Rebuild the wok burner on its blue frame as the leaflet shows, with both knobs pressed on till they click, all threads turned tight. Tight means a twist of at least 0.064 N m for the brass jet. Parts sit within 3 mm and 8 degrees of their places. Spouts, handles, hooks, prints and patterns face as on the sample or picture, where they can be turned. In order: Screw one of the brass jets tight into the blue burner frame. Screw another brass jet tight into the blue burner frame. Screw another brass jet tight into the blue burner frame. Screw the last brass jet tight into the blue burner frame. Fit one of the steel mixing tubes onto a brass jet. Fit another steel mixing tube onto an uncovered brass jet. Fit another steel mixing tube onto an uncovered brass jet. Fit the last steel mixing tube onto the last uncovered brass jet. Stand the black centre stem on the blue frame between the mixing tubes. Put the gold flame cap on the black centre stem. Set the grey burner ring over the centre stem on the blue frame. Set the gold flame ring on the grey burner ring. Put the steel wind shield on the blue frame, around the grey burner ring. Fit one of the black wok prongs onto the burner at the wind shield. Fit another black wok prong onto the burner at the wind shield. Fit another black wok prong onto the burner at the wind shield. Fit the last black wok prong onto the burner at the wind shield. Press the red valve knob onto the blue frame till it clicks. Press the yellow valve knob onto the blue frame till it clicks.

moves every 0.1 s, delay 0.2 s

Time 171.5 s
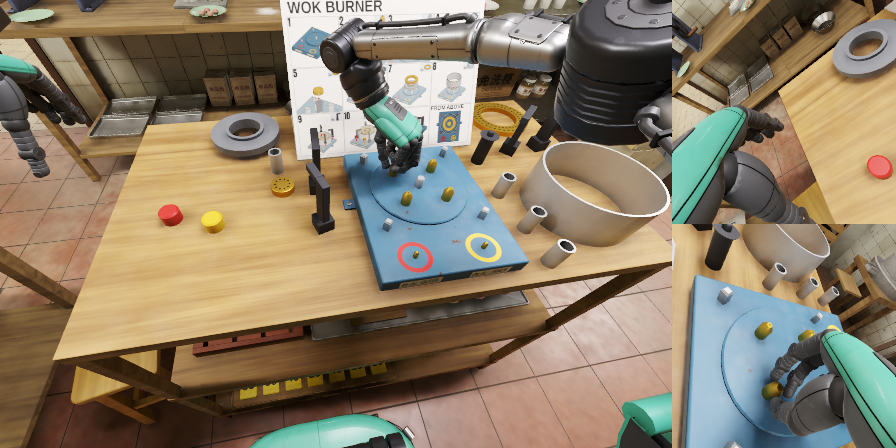C551 R530587359500600500594500465011t513533623i526565626m505554621r490543556l478541551e558521307 L405560330500600500520500402096t515512623i521394624m504394625r487393622l472396602e376529230 E490542

R528487498500463501500t501484501i498513500m500518502l500499503
R533495498500463500500i499507500r500501503
R534498498500463500500r500500502l500500502
R534500498500463500500r500500502
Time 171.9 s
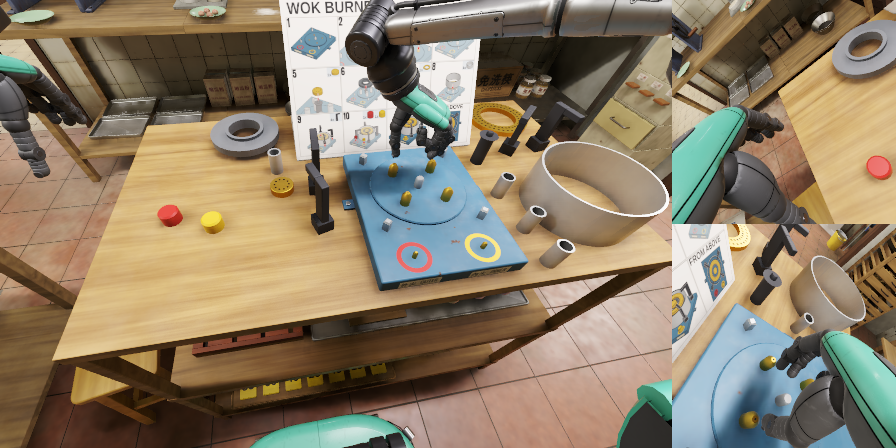C551 R539579360499600500599501515053t515513625i524582625m506581625r490541563l478540556e573511302 L405560330500600500520500402096t515512623i521394624m504394625r487393622l472396602e375529230 E490542

R533500498500462501500
R533500497500462501500r500499501l501500502
R533500497500463500500r500499501e553522461
R534500498500463500500
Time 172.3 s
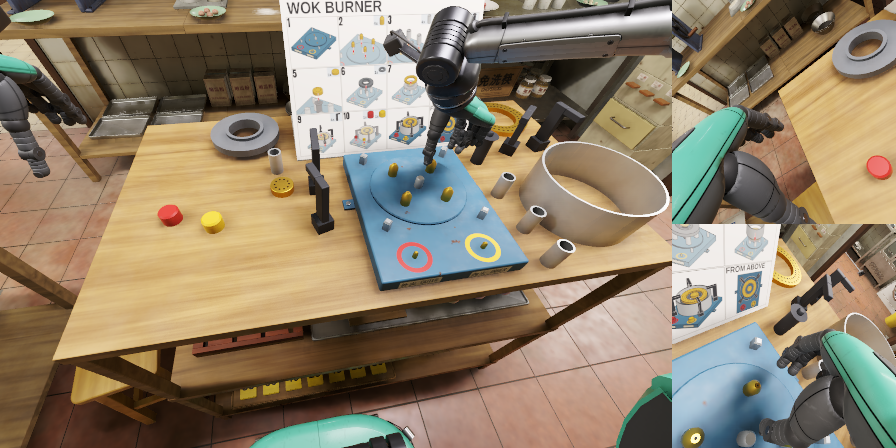C551 R553579359499600500578501563057t515510625i524583626m506583625r490541565l478540558e595510292 L405560330500600500520500402096t515512623i521394624m504394625r487393622l472396602e375529230 E490542

R534500499500463500500
R534499498500463500500
R534500497500463500500
R534500498500462501500
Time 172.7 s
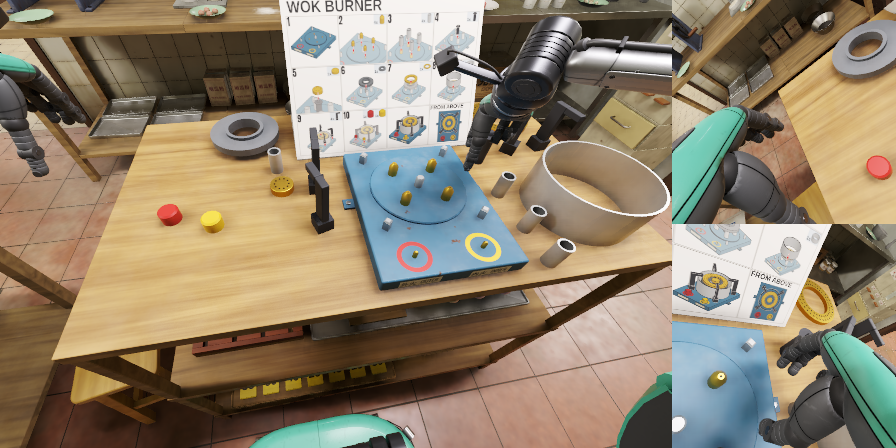C551 R566579358500600499536501593057t515510625i524583626m506583625r490540566l479540559e615519276 L405560330500600500520500402096t515512623i521394624m504394625r487393622l472396602e375529230 E490542

R534500499500462501500
R533501498500463500500
R530503498501465500500
R520507499501471500500
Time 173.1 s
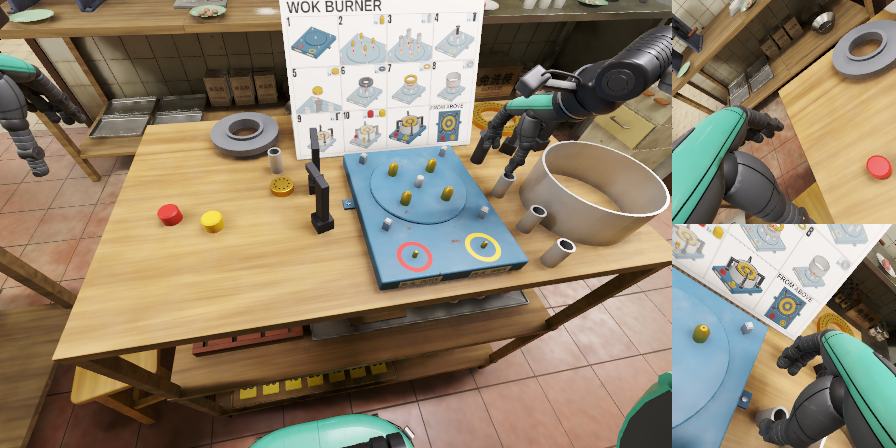C551 R580579358500600499484501599057t515510625i524583626m506583625r490540566l479540559e624527261 L405560330500600500520500402096t515512623i521394624m504394625r487393622l472396602e375529230 E490542

R510510500501479500500
R502509500500488500500
hold
hold
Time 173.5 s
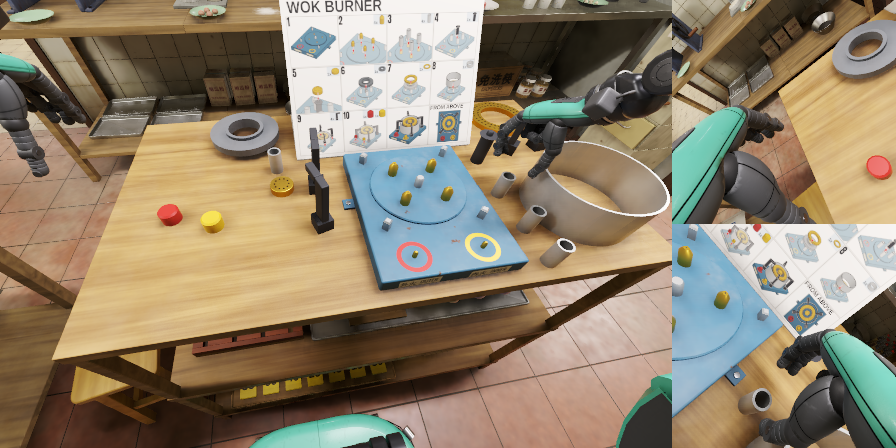C551 R587583357500600500450500587057t515510625i524583626m506583625r490540566l479540559e625530257 L405560330500600500520500402096t515512623i521394624m504394625r487393622l472396602e375529230 E490542

hold
hold
hold
R500500499
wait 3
